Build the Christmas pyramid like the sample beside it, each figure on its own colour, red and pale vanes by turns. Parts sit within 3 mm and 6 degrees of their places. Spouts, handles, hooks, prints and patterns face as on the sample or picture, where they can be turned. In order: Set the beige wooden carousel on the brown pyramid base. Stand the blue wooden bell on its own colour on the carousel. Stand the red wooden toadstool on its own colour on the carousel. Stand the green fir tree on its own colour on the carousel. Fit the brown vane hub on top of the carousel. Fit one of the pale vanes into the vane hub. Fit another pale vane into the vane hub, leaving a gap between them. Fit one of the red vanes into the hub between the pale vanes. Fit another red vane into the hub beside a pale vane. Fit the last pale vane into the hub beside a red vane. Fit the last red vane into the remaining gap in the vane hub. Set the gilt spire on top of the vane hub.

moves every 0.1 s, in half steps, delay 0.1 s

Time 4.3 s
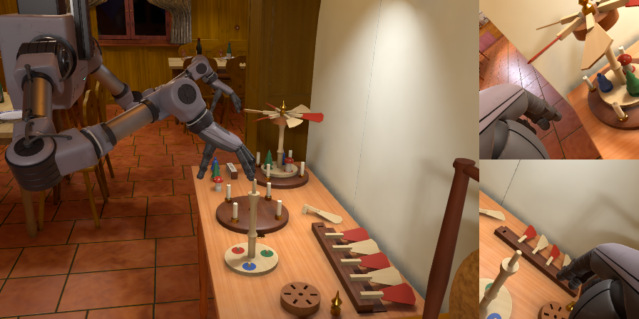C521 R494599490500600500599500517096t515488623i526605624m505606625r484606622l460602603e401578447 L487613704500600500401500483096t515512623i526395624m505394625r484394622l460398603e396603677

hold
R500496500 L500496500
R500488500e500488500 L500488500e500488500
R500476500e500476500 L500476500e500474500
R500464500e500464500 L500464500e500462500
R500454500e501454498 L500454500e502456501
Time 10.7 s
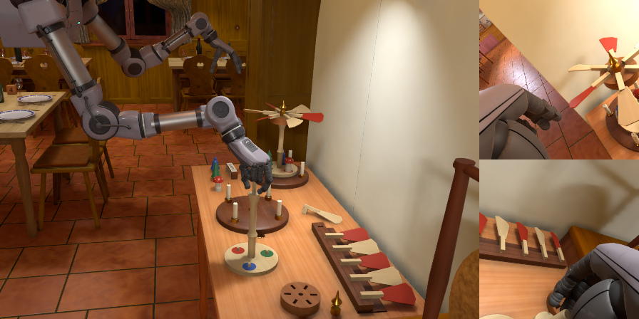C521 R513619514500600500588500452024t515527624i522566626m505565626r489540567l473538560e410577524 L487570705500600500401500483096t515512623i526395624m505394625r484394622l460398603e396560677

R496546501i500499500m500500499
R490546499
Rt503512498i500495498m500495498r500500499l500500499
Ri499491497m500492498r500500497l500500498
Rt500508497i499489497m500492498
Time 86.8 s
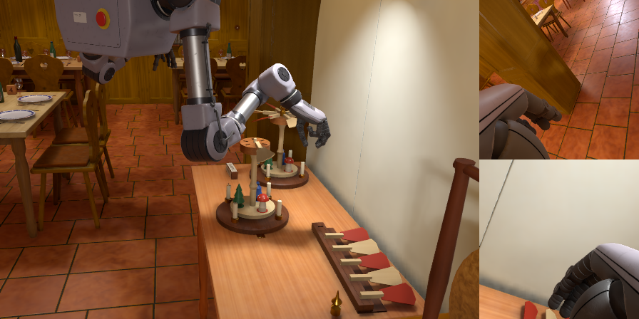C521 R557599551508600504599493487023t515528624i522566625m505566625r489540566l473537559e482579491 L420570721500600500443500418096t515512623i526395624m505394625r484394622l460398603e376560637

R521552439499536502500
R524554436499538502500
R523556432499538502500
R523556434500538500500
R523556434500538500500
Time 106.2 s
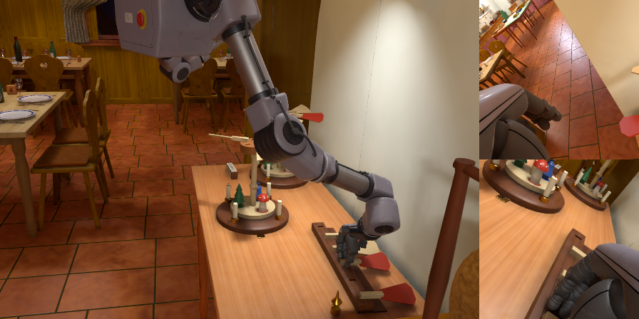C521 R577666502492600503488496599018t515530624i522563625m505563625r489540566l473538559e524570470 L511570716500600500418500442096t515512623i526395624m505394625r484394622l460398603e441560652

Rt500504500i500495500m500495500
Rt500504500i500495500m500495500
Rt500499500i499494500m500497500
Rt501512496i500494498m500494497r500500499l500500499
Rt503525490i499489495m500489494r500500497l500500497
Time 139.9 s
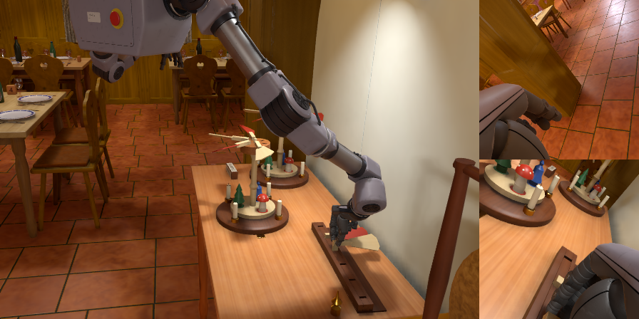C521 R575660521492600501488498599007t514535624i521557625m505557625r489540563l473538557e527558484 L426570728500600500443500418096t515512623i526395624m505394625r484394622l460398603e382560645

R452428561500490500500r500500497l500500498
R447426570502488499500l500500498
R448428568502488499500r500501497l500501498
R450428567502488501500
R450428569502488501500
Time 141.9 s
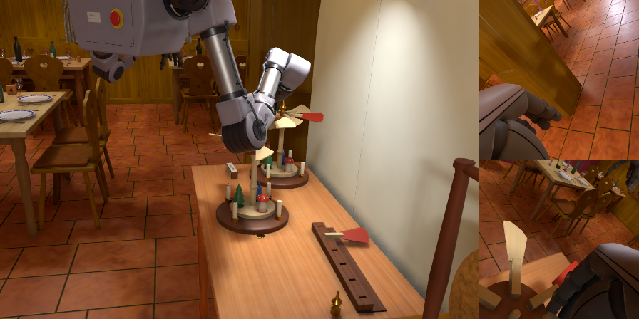C521 R522596587497600499438499578006t514535624i521557626m505557625r488542556l472540551e503578506 L426570729500600500443500418096t515512623i526395624m505394625r484394622l460398603e382560645

hold
Rt506532485i498479490r500501499l500501500
hold
hold
R501504498502502501500
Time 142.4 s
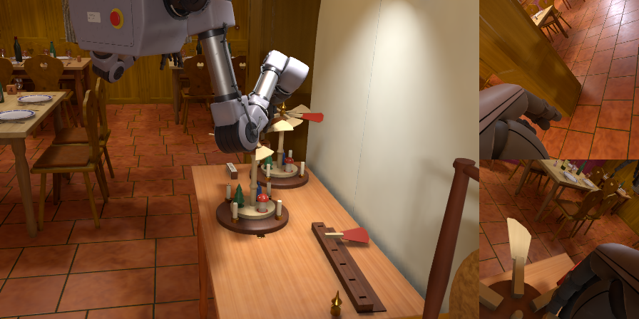C521 R521598588497600498436499577007t515535624i521557626m505557625r488543556l472540551e500580509 L426570728500600500443500418096t515512623i526395624m505394625r484394622l460398603e382560645

R501508498503504503500
R501510496
R502510499501502502500
R504512501501500502500
R504516499501500504500
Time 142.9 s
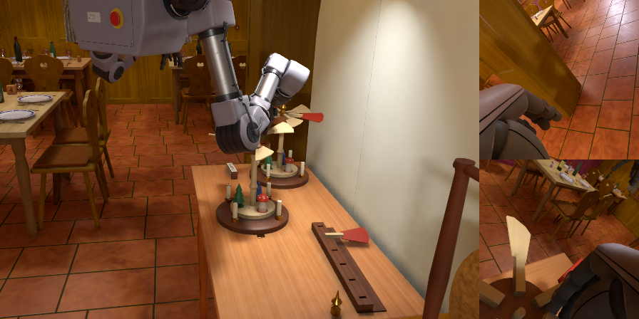C521 R521600587496600500438497578007t515535624i521557626m505557625r488543556l472540551e501579506 L426570728500600500443500418096t515512623i526395624m505394625r484394622l460398603e382560645

R502518499501500504500
R501522496501500502500
R499524498
R499528498
R499528498497500503500i498479490m500486493
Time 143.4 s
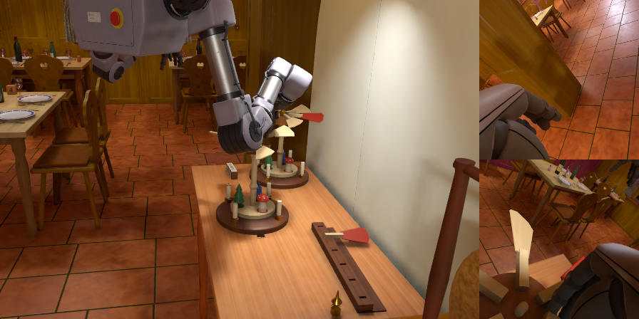C521 R522603587493600502438495578006t515535624i521556625m505557624r488543556l472540551e502578504 L426570728500600500443500418096t515512623i526395624m505394625r484394622l460398603e382560645

R501526498494500507500
R501520498
hold
Rt504533484i498481492m500485492
hold
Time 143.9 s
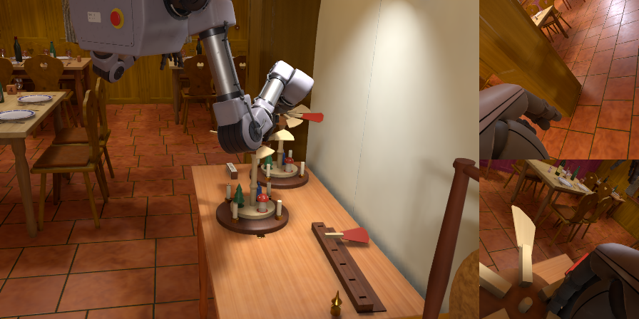C521 R523605588491600500438494578006t515535624i521556625m505557624r488543556l472540551e502578505 L426570728500600500443500418096t515512623i526395624m505394625r484394622l460398603e382560645

R497514495t503525489i499485494m500489494
R497508495t501509497i500495498m500496498
R497504497500500500500t500499500i500500499m500499500
R496502499i500501500m500501500
Rt501500500
Rt501500500i500501500m500501500
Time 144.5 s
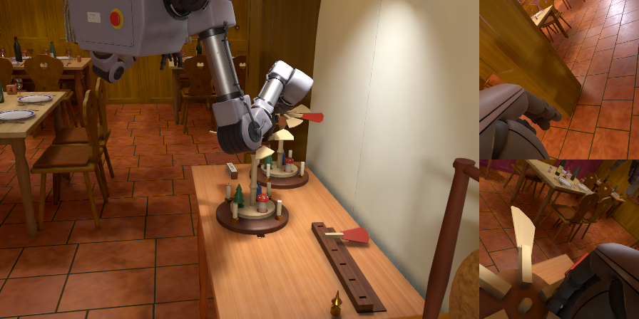C521 R522605587491600500438494578010t514533624i521558625m505558625r488543556l472540551e502579505 L426570728500600500443500418096t515512623i526395624m505394625r484394622l460398603e382560645

R501500498t501498500i500502500m500503500
R500490500t500496500i500504500m500504500
R500478500t500496500
R500470500t500498500i500503500m500501500r500499503l500499503
R500472500t500501500r500499505l501498505
R500482500m500500501r500499505l501498506
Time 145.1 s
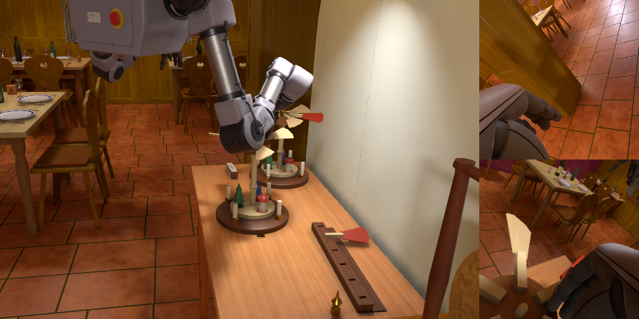C521 R522602587491600500438494578018t515529624i522563626m505563625r488543556l472540552e504578504 L426570728500600500443500418096t515512623i526395624m505394625r484394622l460398603e382560645

Rm500501501r500499505
Rr500499505l500499503
Rr500499504
R502500499t500498501i500502500m500502500r500499503
R511502491500504500500t500494501i501505500m500505500l500500501
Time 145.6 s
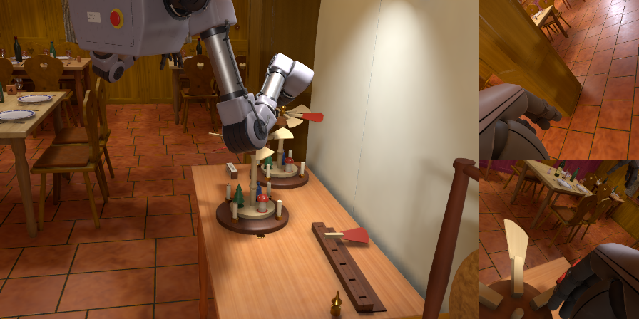C521 R522599587491600500438494578018t515531624i522563626m505563625r489541565l473537559e505577504 L426570728500600500443500418096t515512623i526395624m505394625r484394622l460398603e382560645

R522506479500508500500t500494500i501506500m500506500
R543514458500512500500
R559524444500518500500
R570538434498520499500
R568550434498522499500
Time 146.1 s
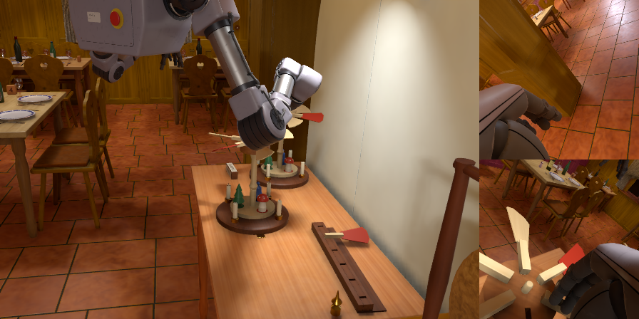C521 R530602580491600500445495583030t515524624i523570626m505569626r489540566l473537559e517567488 L426570728500600500443500418096t515512623i526395624m505394625r484394622l460398603e382560645

R567564438500522500500
R563574439500520500500
R562578442500518500500
R559580444500518500500
R559578446500518500500
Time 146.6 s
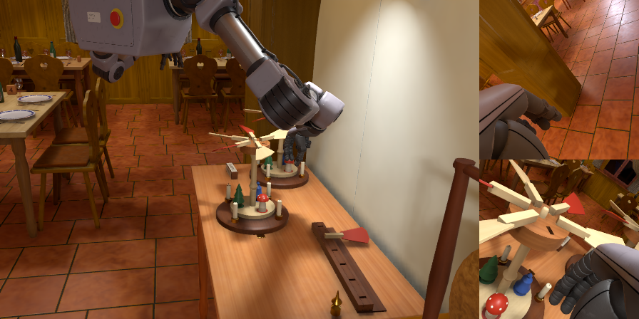C521 R547619563490600501461495592030t515524624i523570626m505570626r489540566l473537559e526550473 L426570728500600500443500418096t515512623i526395624m505394625r484394622l460398603e382560645

R557580445498518499500
R559580444499518498500
R559580444499518498500
R557578445498518499500
R556578449498516499500
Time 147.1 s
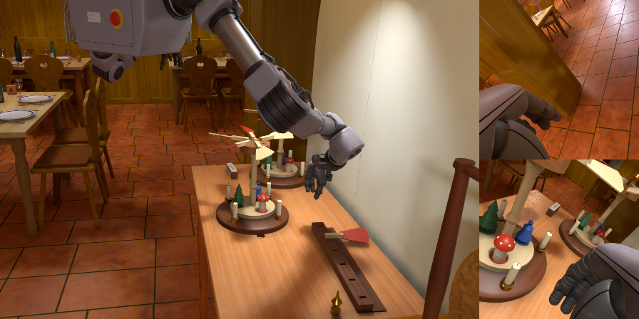C521 R562639549491600502476496597030t515524624i523570626m505570626r489540566l473537559e525554475 L426570728500600500443500418096t515512623i526395624m505394625r484394622l460398603e382560645

R548578453498514499500
R538576461498512499500
R521562477499508498500
R507542491
R501522496
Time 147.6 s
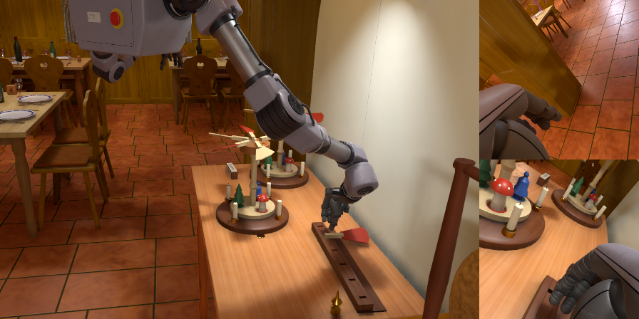C521 R573658538491600503488496599030t515524624i523570626m505570626r489540566l473537559e525562488 L426570728500600500443500418096t515512623i526395624m505394625r484394622l460398603e382560645

hold
hold
hold
R499510502t500502500i500497500m500498500
R499518502499502502500t500505500i499494500m500494500
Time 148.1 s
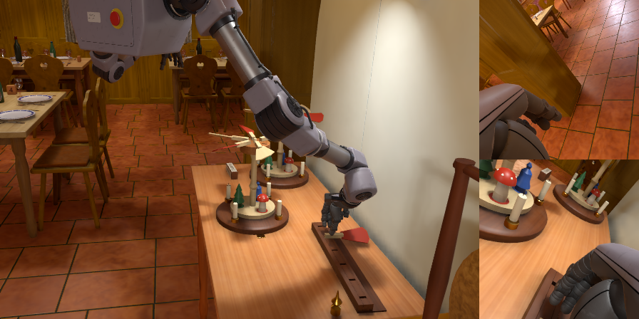C521 R573661538492600502488497599030t515524624i523570626m505570626r489540566l473537559e525563490 L426570728500600500443500418096t515512623i526395624m505394625r484394622l460398603e382560645

R498522501
R498520499t500504500i499494500m500494500
R498514499t500504500i499494500m500494500
Ri499494500m500494500
Rt500504500i499493499m500494499
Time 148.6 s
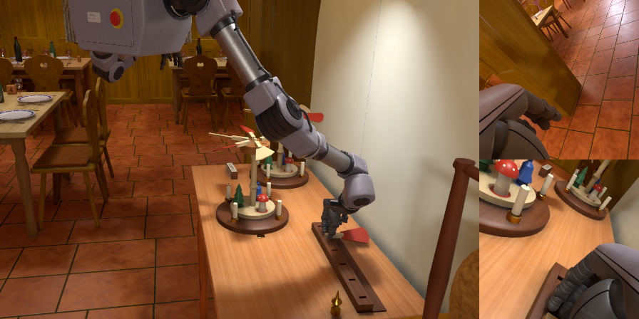C521 R573666538491600502489497599016t515530624i522562626m505562626r489540566l473537559e525565496 L426570728500600500443500418096t515512623i526395624m505394625r484394622l460398603e382560645

Rt500504500i499493499m500494499
Rt500500499i500497500m500499500
Rt501513496i500494498m500495498r500500499l500500499
Rt503526490i499488495m500489494r500500497l500500497
Rt504534484i499483492m500484491
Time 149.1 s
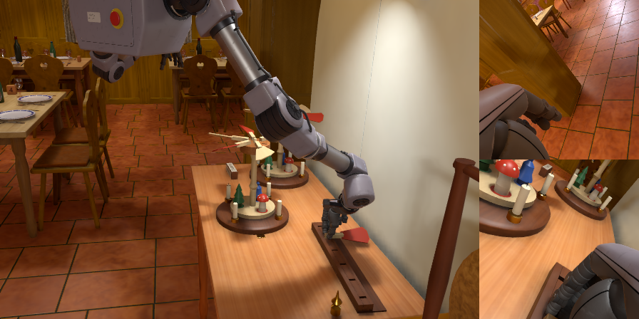C521 R572666538491600502489497599009t515532624i521556626m505557626r489540566l473537559e525565496 L426570728500600500443500418096t515512623i526395624m505394625r484394622l460398603e382560645

R502496501r500500497l500500497
R504484501t505533485i499482492m500483491r500500497l500500498
R504468501l500500498
R500444515501504498500r500500497l500500498
R495424532501506498500
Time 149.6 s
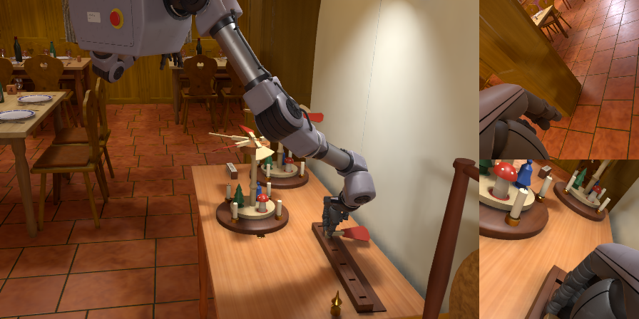C521 R573663538491600502489497599007t515534624i521556626m505556625r489540561l473538555e525564492 L426570728500600500443500418096t515512623i526395624m505394625r484394622l460398603e382560645

R489412549500510500500r500501497l500501498
R483410560500514500500
R479408567501514498500
R479410567502514499500r500501498l500501499
R483408568502514501500
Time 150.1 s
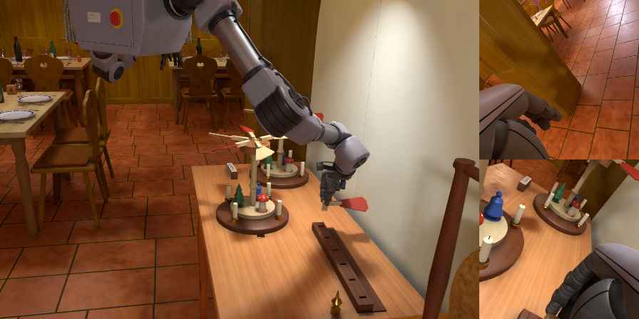C521 R570641550493600502498498600006t515534624i521556626m505556625r488541557l473538553e524556477 L426570728500600500443500418096t515512623i526395624m505394625r484394622l460398603e382560645

R483408568500514500500
R483408568500514500500r500501500l500501499
R482410566501514498500
R482412564501514498500
R484424556500512500500
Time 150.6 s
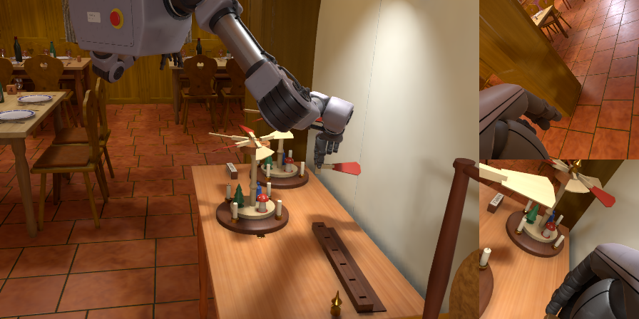C521 R566617568494600503510498599006t515534624i521556626m505556625r488543556l472540551e526553475 L426570728500600500443500418096t515512623i526395624m505394625r484394622l460398603e382560645

R488442542502510501500
R494462528502506501500
R497482512
hold
hold
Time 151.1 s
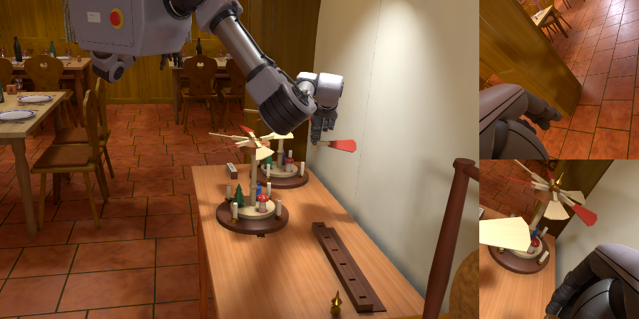C521 R563603578495600504517497598006t515534624i521556626m505556625r488543556l472540551e526555479 L426570728500600500443500418096t515512623i526395624m505394625r484394622l460398603e382560645

R500502500
B499501500
B492505500
B479513500
B466521500
B456526500
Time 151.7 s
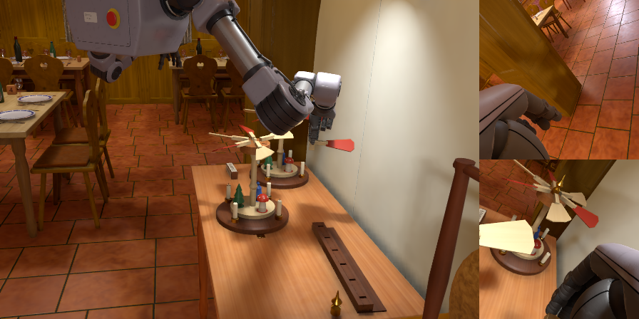C521 R560603576495600504517497598006t515534624i521556626m505556625r488543556l472540551e522555478 L423570727500600500443500418096t515512623i526395624m505394625r484394622l460398603e378560643

B454528500
B457526500
B466521500
B479512500
hold
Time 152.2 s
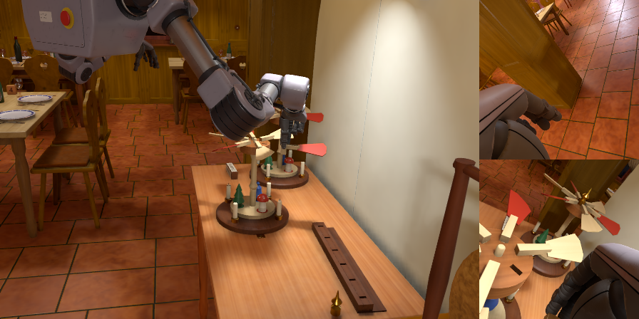C521 R536604566494600504517497598006t515534624i521556626m505556625r488543556l472540551e499556467 L399570717500600500443500418096t515512623i526395624m505394625r484394622l460398603e355560633

Rt505532485i498481491
hold
hold
hold
hold
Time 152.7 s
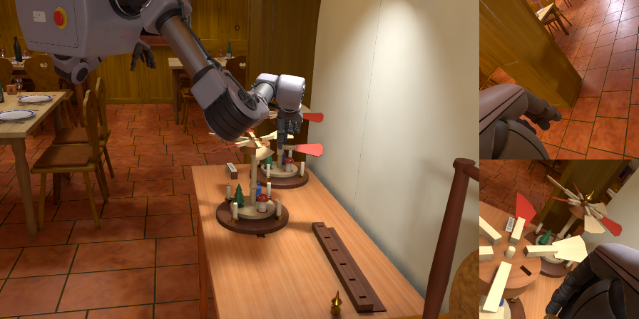C521 R535603565495600504517497598006t515534624i521556625m505556625r488543556l472540551e497556466 L397570716500600500443500418096t515512623i526395624m505394625r484394622l460398603e353560632

R493494509500502500500
R484486519501506498500
R469476535502512499500
R460468547503516497500
R453466556501518496500
R456472554501518496500
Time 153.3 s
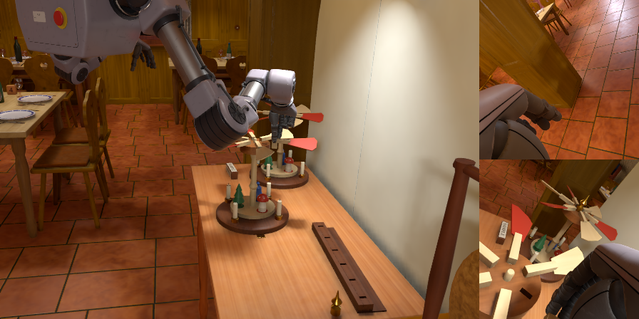C521 R529599571496600506524495597006t515534624i521556625m505556625r488543556l472540551e490565473 L397570716500600500443500418096t515512623i526395624m505394625r484394622l460398603e353560632

R469494537501512498500
R487514515
R497516503
hold
R500502500
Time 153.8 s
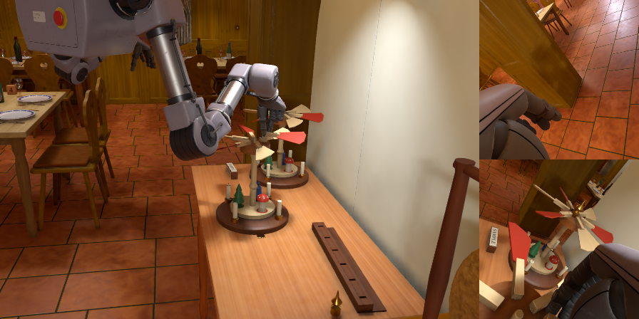C521 R523598579498600506533495594006t515534624i521556625m505556625r488543556l472540551e475577489 L397570716500600500443500418096t515512623i526395624m505394625r484394622l460398603e353560632

hold
hold
hold
R500506500500502500500
R500512500
R500514500
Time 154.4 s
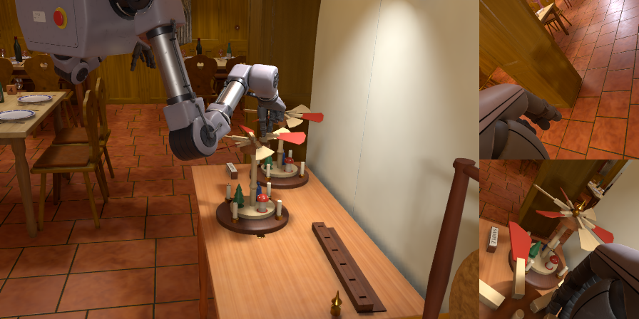C521 R523598579498600506533495594006t515534624i521556625m505556625r488543556l472540551e475577489 L397570716500600500443500418096t515512623i526395624m505394625r484394622l460398603e353560632

R502514499502500501500
R502516499
R501520496
R499526498
R497530497
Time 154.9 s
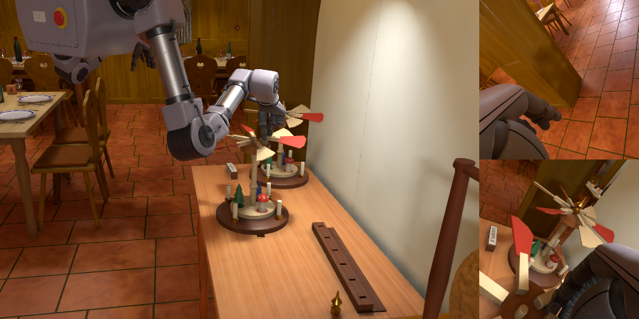C521 R524601579498600508533493594006t515534624i521556625m505556625r488543556l472540551e474577488 L398570716500600500443500418096t515512623i526395624m505394625r484394622l460398603e353560632

R497532497501500504500
R497532495502500509500
R499526496
hold
R495516496
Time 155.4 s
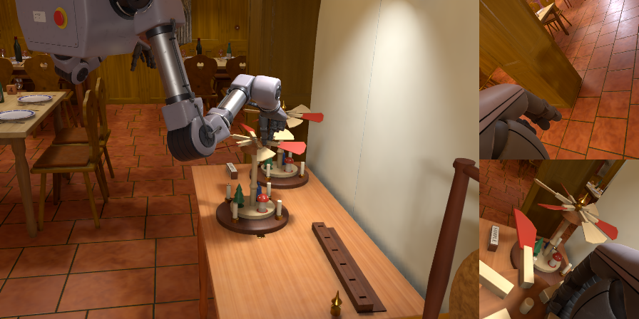C521 R524605579496599509533493594006t515534624i521556625m505556625r488543556l472540551e474577487 L398570716500600500443500418096t515512623i526395624m505394625r484394622l460398603e353560632

hold
hold
hold
R496508499t502518494i499489496m500491496
R496502501500500500500t500502500i500499500m500499500
Rt500499500i500501500m500501500
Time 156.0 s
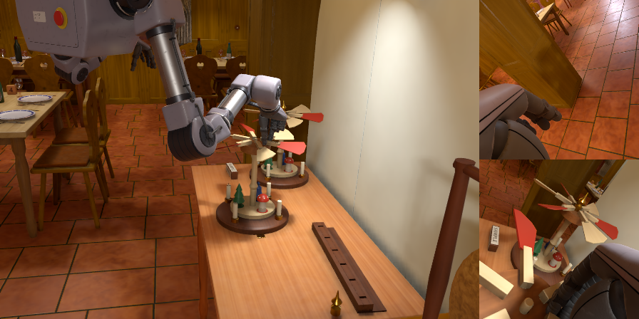C521 R524605579495599509533493594007t515534624i521556626m505556625r488543556l472540551e474577487 L397570716500600500443500418096t515512623i526395624m505394625r484394622l460398603e353560632

hold
R498502499t500500499i500501499m500501499
R498500499i500501500
R500490500t500496500i500504500m500504500
R500478500i501506500m500506500r500498504l500499504
R502470501i500504500r500497506l501498505
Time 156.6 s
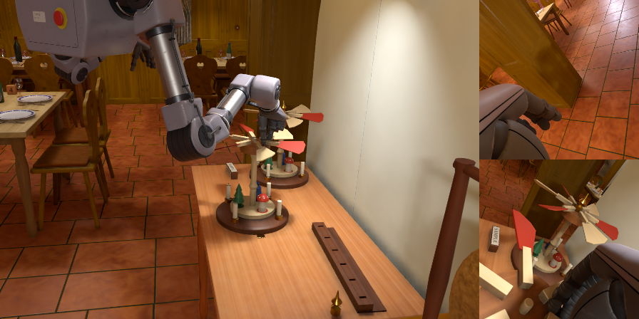C521 R523605579495599509533493594013t515531624i522559625m505559625r488543556l472540551e474577487 L397570716500600500443500418096t515512623i526395624m505394625r484394622l460398603e353560632

R500470500t500500501m500502500r500498507l501498506
R500482500t500502500r500499506l500499504
Rl500500503
R500500500t500501500l500500502
hold
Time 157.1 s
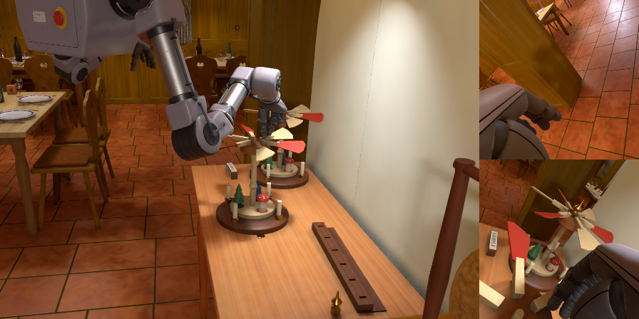C521 R523599579495599509533493594018t515530624i522563625m505563625r489540565l473538558e477576486 L397570716500600500443500418096t515512623i526395624m505394625r484394622l460398603e353560632

hold
hold
R511500491500506500500t500497500i500504500m500504500
R523500477500512500500t500493500i501507500m500507500
R538504459498520499500t500490500i501510500m500510500
R550506446497528497500i501508500
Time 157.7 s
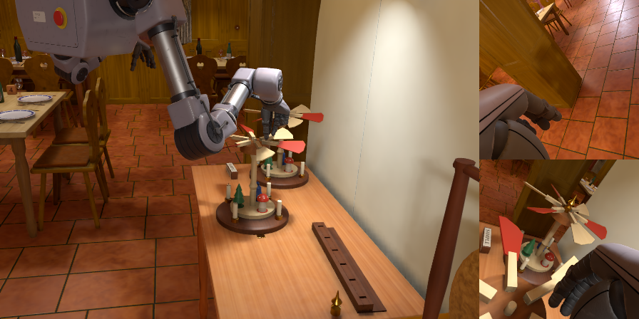C521 R527599576496599509539493592028t515525624i522568625m505568625r489540565l473538559e479574483 L397570716500600500443500418096t515512623i526395624m505394625r484394622l460398603e353560632

R559512431495534496500
R556516424495536496500
R551520423495538496500
R543526421497538497500
R538532417497538497500
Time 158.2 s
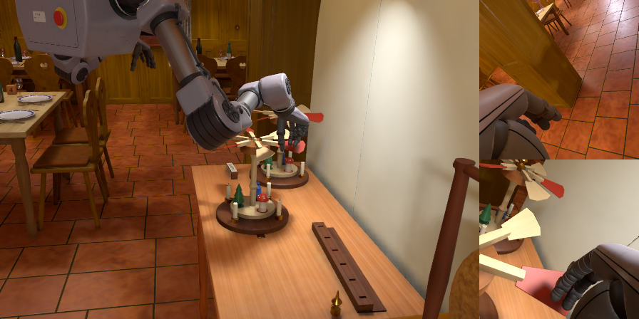C521 R541603558501600506565495576040t515520624i523575626m505574625r489540566l473538559e488560464 L397570716500600500443500418096t515512623i526395624m505394625r484394622l460398603e353560632

R532534415495538496500
R526540414495538496500
R520542414495538496500
R519546410495538496500
R518544414495538496500
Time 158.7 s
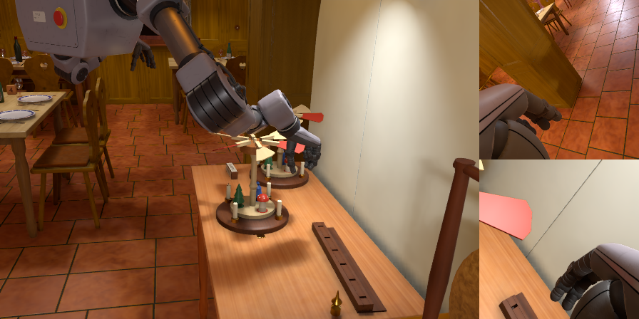C521 R548613535504600501587496550040t515520624i523575626m505574625r489540566l473538559e490546451 L397570716500600500443500418096t515512623i526395624m505394625r484394622l460398603e353560632

R518544414495538496500
R518546412495538496500
R519546410495538496500
R516546411497540497500
R518544414497538497500
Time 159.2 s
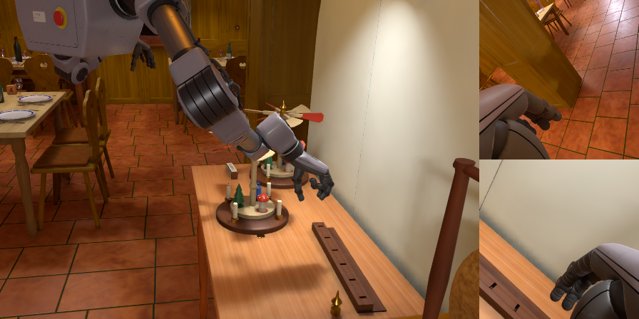C521 R552624512506600495598495518040t515520624i523575626m505574625r489540566l473538559e486543446 L397570716500600500443500418096t515512623i526395624m505394625r484394622l460398603e353560632

R518546412495538496500
R518546412493538496500
R518544414495538496500
R518544414495538496500
R518544412495538496500
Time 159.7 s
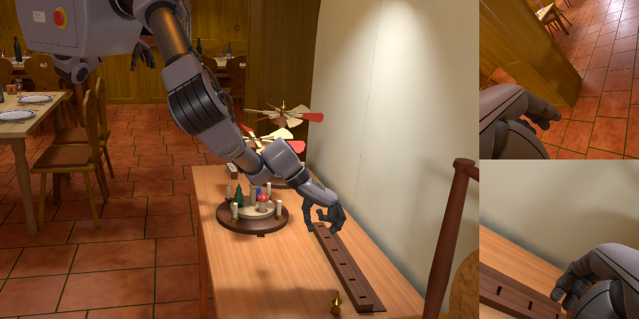C521 R557636489506599489598492484040t515520624i523575626m505574625r489540566l473538559e482547446 L397570716500600500443500418096t515512623i526395624m505394625r484394622l460398603e353560632

R518544414495538496500
R520544414495538496500
R517550424494532498500
R513552437496524499500
R507546460498514499500
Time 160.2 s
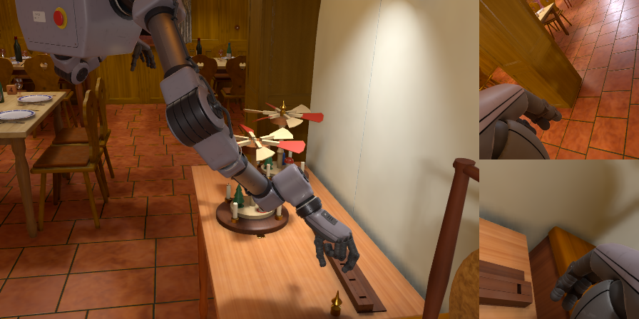C521 R561649467503598483589489455040t515520624i523575626m505574625r489540566l473538559e480554452 L397570716500600500443500418096t515512623i526395624m505394625r484394622l460398603e353560632

R503536480499506498500
R502522494
hold
R502500501500500500500
hold
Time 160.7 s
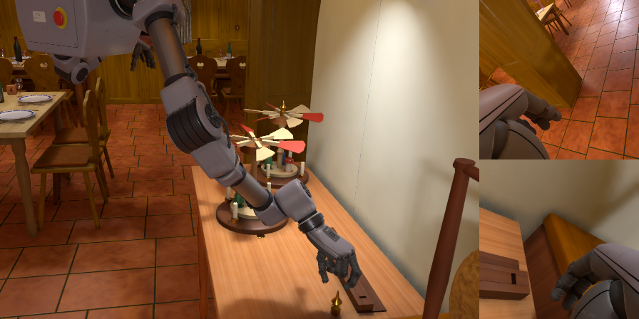C521 R562655463504598482586488451040t515520624i523575626m505574625r489540566l473538559e479560458 L397570716500600500443500418096t515512623i526395624m505394625r484394622l460398603e353560632

hold
R501512498t500503500i500498500m500499500
R502528494t500506500i499495500m500495500
R503548490i499495500
R505556489t500505500i499494500m500495500
R503554490t500504500i499494500m500495500
